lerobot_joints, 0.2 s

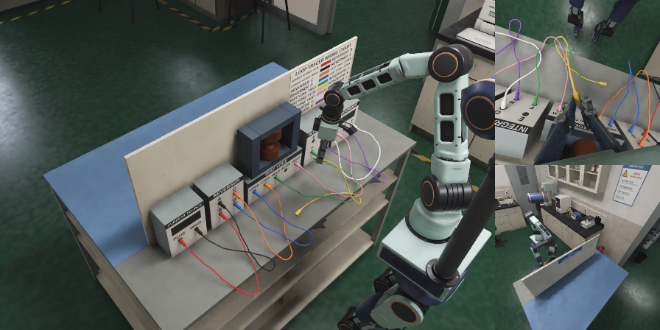R joints 40 24 45 115 -21 46 -16, 468 -11 1031, 5 4 -100, -53 85 0, 11. Torso joints 423. Base. Camera -149 966 2096, 51 -50 -70, -70 -72 0
{"j1.pos": 40.3, "j2.pos": 24.4, "j3.pos": 44.7, "j4.pos": 115.1, "j5.pos": -21.0, "j6.pos": 45.8, "j7.pos": -16.2, "grip.pos": 8, "t1.pos": 422.5, "forward.pos": 0.0, "left.pos": 0.0, "turn_left.pos": 0.0}

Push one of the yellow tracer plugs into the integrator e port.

{"j1.pos": 41.7, "j2.pos": 23.8, "j3.pos": 41.1, "j4.pos": 113.0, "j5.pos": -19.0, "j6.pos": 46.8, "j7.pos": -11.3, "grip.pos": 0, "t1.pos": 422.5, "forward.pos": 0.2, "left.pos": 0.0, "turn_left.pos": 0.0}
